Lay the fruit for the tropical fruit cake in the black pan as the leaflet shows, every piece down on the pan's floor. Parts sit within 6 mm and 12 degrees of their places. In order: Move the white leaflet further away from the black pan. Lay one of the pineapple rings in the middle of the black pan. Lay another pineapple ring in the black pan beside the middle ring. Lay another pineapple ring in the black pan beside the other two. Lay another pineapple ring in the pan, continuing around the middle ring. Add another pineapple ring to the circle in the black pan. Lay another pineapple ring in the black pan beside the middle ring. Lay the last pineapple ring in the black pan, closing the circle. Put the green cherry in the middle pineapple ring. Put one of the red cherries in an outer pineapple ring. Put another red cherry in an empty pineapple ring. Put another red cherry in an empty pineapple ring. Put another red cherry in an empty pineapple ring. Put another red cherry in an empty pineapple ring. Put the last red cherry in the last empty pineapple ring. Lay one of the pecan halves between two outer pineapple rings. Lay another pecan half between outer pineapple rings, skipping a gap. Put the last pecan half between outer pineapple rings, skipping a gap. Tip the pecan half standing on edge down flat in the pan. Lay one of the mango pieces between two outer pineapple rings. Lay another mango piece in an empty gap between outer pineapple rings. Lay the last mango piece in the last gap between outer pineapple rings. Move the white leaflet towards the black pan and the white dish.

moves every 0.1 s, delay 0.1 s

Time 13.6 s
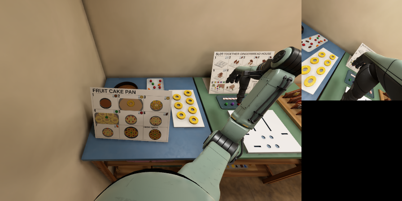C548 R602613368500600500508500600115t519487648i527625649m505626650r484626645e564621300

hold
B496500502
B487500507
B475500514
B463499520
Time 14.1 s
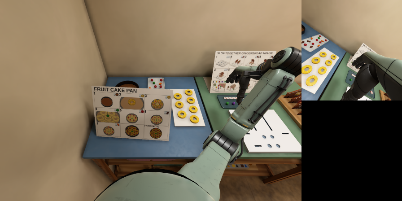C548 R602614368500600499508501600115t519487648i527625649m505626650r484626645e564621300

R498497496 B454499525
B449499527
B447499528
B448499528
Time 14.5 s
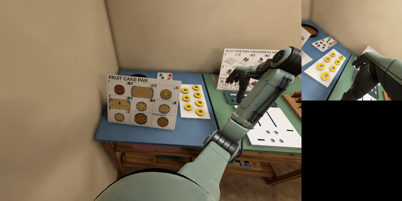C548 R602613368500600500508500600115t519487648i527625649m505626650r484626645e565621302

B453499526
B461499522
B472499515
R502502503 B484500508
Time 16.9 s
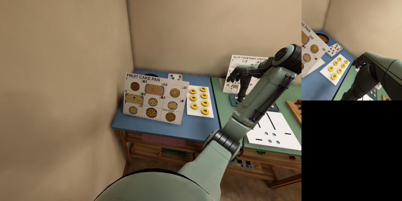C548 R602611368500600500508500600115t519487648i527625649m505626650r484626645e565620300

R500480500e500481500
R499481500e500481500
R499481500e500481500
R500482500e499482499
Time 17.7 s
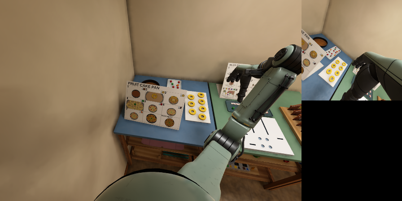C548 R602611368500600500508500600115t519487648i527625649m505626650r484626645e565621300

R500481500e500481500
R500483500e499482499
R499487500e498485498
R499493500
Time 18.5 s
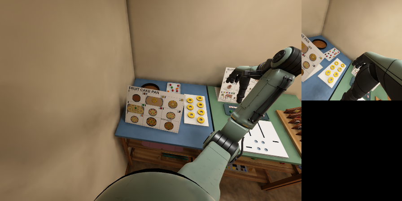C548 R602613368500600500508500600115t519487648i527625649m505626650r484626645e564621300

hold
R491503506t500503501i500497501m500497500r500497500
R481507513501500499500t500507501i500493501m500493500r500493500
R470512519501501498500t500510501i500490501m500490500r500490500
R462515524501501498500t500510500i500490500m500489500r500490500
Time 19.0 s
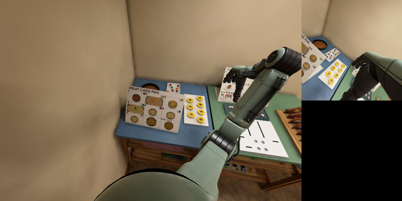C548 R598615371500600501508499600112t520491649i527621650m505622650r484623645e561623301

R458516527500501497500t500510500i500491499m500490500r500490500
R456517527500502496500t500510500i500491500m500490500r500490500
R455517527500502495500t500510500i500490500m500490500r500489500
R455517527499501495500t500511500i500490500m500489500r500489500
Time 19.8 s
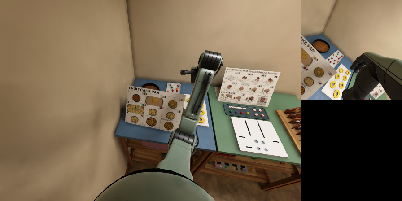C548 R563629393513599498512500599072t519511649i527602650m505602650r484600645e531634311

R451515524494502491500m500499500
R451515525493502490500t501512499i500494499m500498499
R451514525493502490500t500500499i500499500m500498500
R450513524493502490500t500499500i500499500m500499500
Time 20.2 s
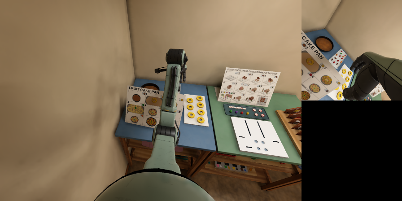C548 R543636404525596488517508598065t519514649i527599650m505598650r484597645e513633318

R450512524494501491500t500497500m500499500
R452512524495500493500i500499500m500499500
R457511523497500495500t500501500
R463510520499501497500
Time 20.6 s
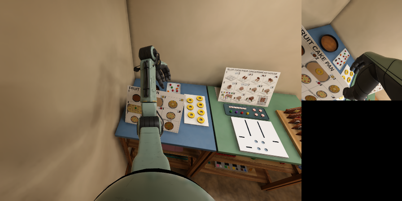C548 R521641414538590477521516596061t519516648i527596650m505596650r484596645e498625325

R473510515500501498500
R482509510
R492506505
hold
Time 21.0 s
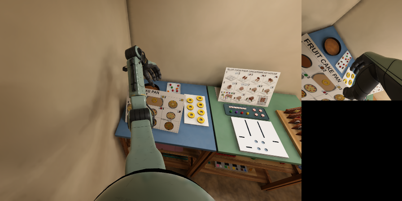C548 R506646422542587473524518596060t520517648i527596650m505596650r484596645e490619328

hold
hold
hold
hold
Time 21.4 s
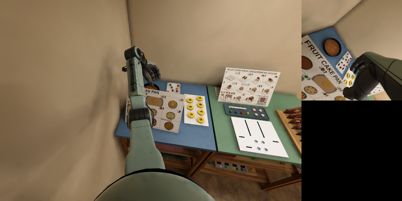C548 R505647423542587474523517596060t520517648i527596650m505596650r484596645e489619328

R501508498t500503500i500497500m500497500r500496500
R503518497t500507500i500493500m500493500r500493500
R504527495t500510500i500490500m500490500r500490500
R505533494500501500500t500501500i500499500m500501500r500495500
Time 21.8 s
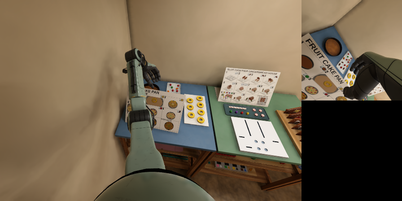C548 R506651422542587474523517596054t520519649i527593650m505592650r484593646e490621327

R505533494t500506499i500496499m500499499r500495500
R504529495t500499500i500498500m500498500r500499500
R503523496t500503500i500496500r500497500
R503516497500501500500t500503501i500497501m500496501
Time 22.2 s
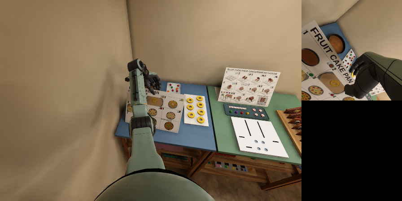C548 R508665420542587474524517595042t520526648i527586650m505588649r484586645e491628323

R502509499m500496500
R500503500t500508499i500495499
Rt500501500i500499500m500499500
hold
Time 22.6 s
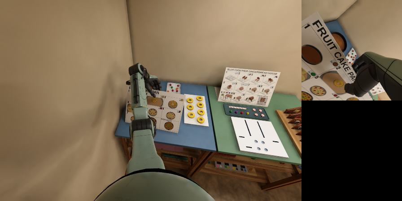C548 R509669419541587473525518595036t520528649i527584650m505584650r484584645e491629322

Rt500499500i500499500m500499500r500498500
Rt500504500i500495500m500495500r500495500
Ri500494500r500495500
Rt500504500i500495500m500495500r500495500
Rt500504500i500494500m500495500r500495500
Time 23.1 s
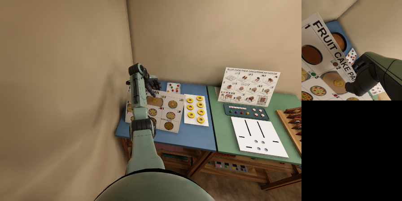C548 R509669419541587473525517595027t520533649i527578650m505579650r484580645e491629321

Rt500504500i500494500m500495500r500495500
Rt500504500i500494500m500495500r500495500
Rt499504500i500494500m500495500r500495500
Rt499504500i500494500m500495500r500500499
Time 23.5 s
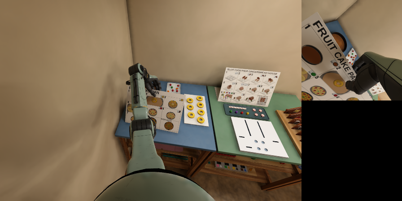C548 R509669419541587473525517595016t520537649i527571650m505573650r484574646e491629321

Rt500504500i500493500m500495500r500501500
Rt500505500i500494499m500495500
Rt500505500i500496499m500499500
Rt500505500
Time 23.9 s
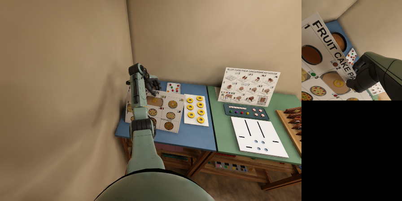C548 R509669419541587473525518595004t520543649i527564650m505568650r484574646e491629321

Rt500504499i500496499m500498499r500498499
Rt501512495i500490496m500494497r500497499
Rt502521491i499485494m500491496r500496499
R500499499t503523490i499485493
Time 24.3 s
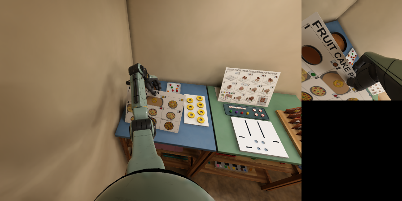C548 R509669419541587473525518595000t519545649i527562650m505567650r484573645e491629321

R499497495501500499500t503523491i499486494m501492497
R498494491503500499500r500497499
R496492485504500499500
R495490480504500499500
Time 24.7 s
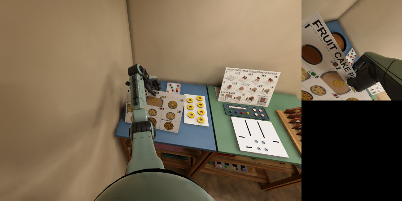C548 R508668417542587475525515596000t520546648i528561650m506566650r484571645e491632319

R493489475505500499500
R492488470506500498500
R492487467507500498500
R492484466507499498500
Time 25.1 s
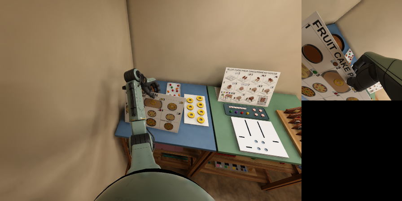C548 R505664407544588483524507597000t520546648i528561650m506565649r484569645e490642308

R496478475504494498500
R500474485500488499500
R503480490499484500500
R504490491499482500500
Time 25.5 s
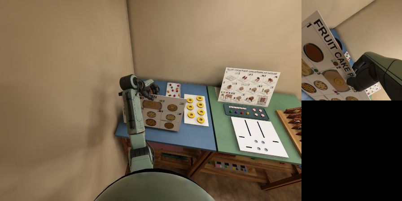C548 R504655396547588494514499599000t520546648i529561650m506564649r484569644e490650299

R504495491499482500500i498485494m500495498r500499500
R503496491499482500500
R503497491500482500500
R503498493500482500500
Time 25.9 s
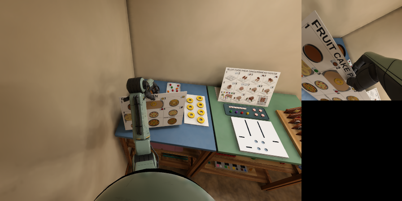C548 R505652393547588506486500599000t520546648i529561650m506564650r484568644e494653294

R502499494499482500500
R502499495500483500500
R501499495500483501500
R499499496500482501500
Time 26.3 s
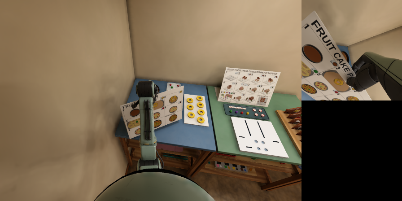C548 R506652391544588518462500593000t520546648i529561650m506564650r484568645e499656289

R497500496500482500500
R496500496499482500500
R495499497499482500500
R494499498500482501500i497485493r501498499
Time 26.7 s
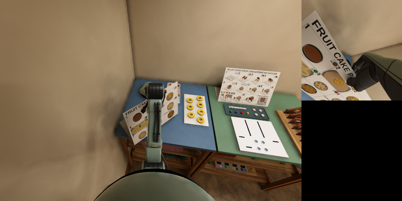C548 R504652389537588529438500579000t520546648i529561650m506564650r484568644e503657288

R491500497500482501500
R488499497500482500500
R485499496500482500500
R481500494499482500500
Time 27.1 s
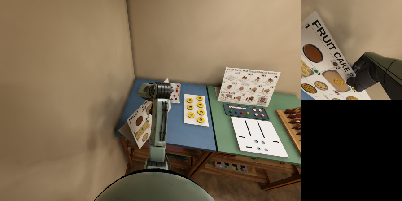C548 R500652388526588540417500555000t520546648i529561650m506564650r485568644e506656289

R473501491499483501500
R466505487500483501500
R469518487500488500500
R474530490499493499500
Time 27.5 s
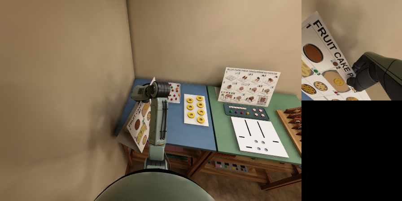C548 R488653385515588545405500531000t520546648i529561650m506564650r485568644e504656289

R472527497499496497500
R467517505498499495500
R467513508498500493500
R470514507498500493500
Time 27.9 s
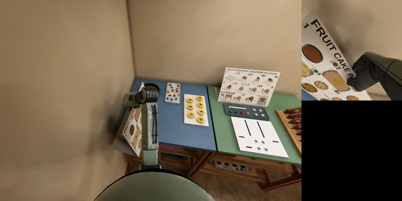C548 R474663384516588545403505524000t520546648i529561650m506564650r485568644e499658286

R475514506498500494500
R481513505498501496500
R487511504499501497500
R491509502499500498500
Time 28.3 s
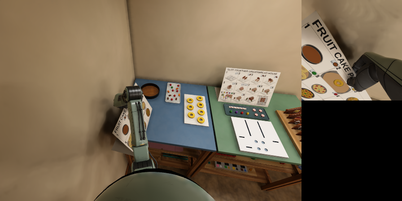C548 R463667387524587543404515524000t519546648i529561650m506565650r484570645e493656288

R495505501500500499500
hold
hold
Rt505523491m500494497
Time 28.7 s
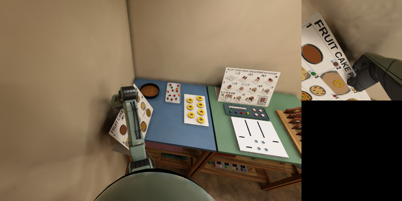C548 R460670388527587542405518524000t519546648i529561650m505565650r484570645e491656289

R502501500t503517494i498489495m500495498r500497499
Rt501506498i499496498m500498499r500499500
Rt500499500i501500500m501500500r500501500
Ri501500500m500501500
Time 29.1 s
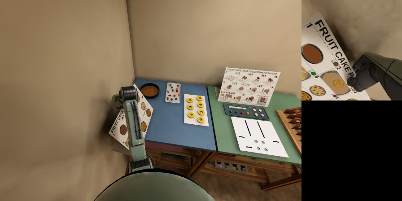C548 R460670388527587542404518524000t519545648i528562650m505566650r484571645e491656289

Rt500499500i500501500r500501500
Rt500499500m500501500r500501500
Rt500497500i500503500m500503500r500503500
Rt501493500i500511501m500508500r500507500
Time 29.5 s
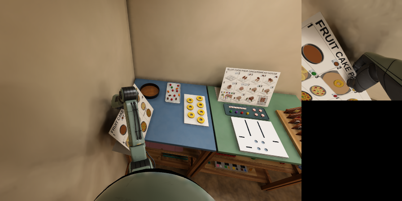C548 R460670387526587542404517524003t519543648i529564650m505568651r484572645e491656288

Rt501491500i499516500m500510499r500510500
Rt500489500i499514500m500510499r500511500
Rt500489500i499511499m500510499r500511500
Rt500489500i499508499m500509500r500510500
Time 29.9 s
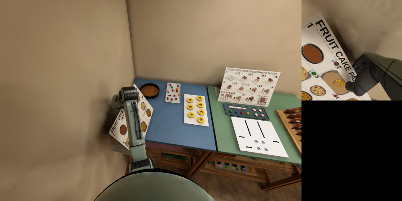C548 R460670388526587542404517524024t519534648i528578650m505577650r484583645e491656288

Rt500494501i499506500r500506500
Rt500498500r500501500
R500499499t500501500
R500494499r500497500
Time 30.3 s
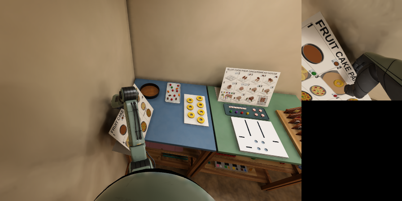C548 R460670387526587542404517524042t519525649i527587650m505586650r484591645e491656288

R499487499
R499480498r500497500
R498475498
R498471497
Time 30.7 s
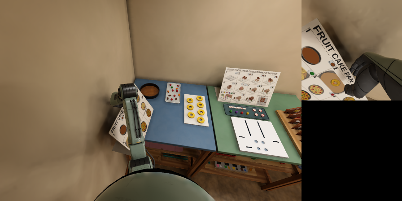C548 R460663387526587542404517524042t519526648i527587650m505586650r484588645e490655290

R498469497
R498474497
R499480498
R499489499
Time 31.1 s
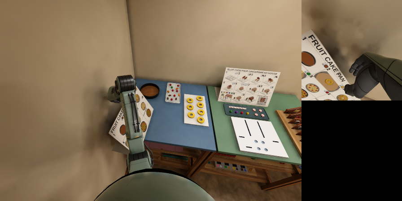C548 R459651385526587542404517524042t519526648i527587650m505586650r484587645e488651296

hold
hold
hold
hold
B502500498
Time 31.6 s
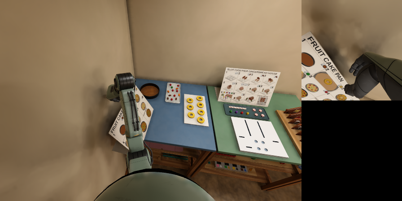C548 R459649385526587542404517524042t519526648i527587650m505586650r484587645e488650297

B510500491
B520500481
B530499471
R503503505 B539499462
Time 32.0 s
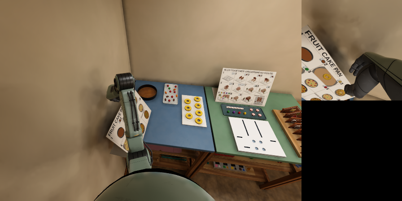C548 R459649386527586543405517524042t519526648i527587650m505586650r484587645e487651297

B547498456
B552497451
B556497449
B557497450
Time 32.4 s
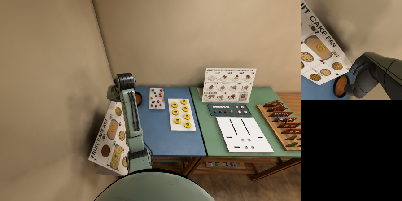C548 R459649385527587542405517524042t519526648i527587650m505586650r484587645e488650297

R501500501 B557497449
B554497451
B550498456
B544498462
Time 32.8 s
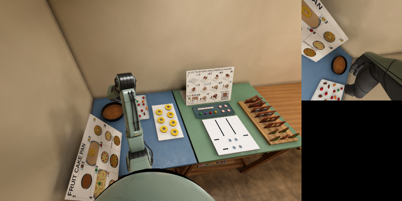C548 R459649385526587542404517524042t519526648i527587650m505586650r484587645e488650297

B536498468
R499498497 B526499477
B516499488
R498498496
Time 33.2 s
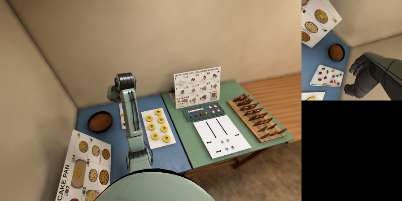C548 R459649385526587542404517524042t519526648i527587650m505586650r484587645e487650295

hold
hold
R500499499500500500500
R500501502
